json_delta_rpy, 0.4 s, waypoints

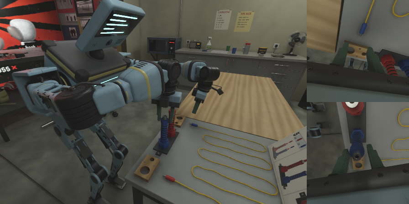R 528 -48 157, 0 0 -100, 99 16 0, 41. L 605 195 104, -19 -2 -98, 9 -100 0, 42. Base. Camera 721 -535 497, -41 80 -45, 89 46 1

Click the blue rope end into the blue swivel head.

{"right": {"position": {"x": -0.1, "y": -0.1, "z": -0.3}, "rotation": {"roll": 0.4, "pitch": -0.2, "yaw": 51.8}}, "left": {"position": {"x": 12.6, "y": -8.9, "z": -32.3}, "rotation": {"roll": 0.3, "pitch": 9.4, "yaw": 1.8}}, "base": {"forward": 0.1, "left": -0.2, "turn_left": 0.0}}
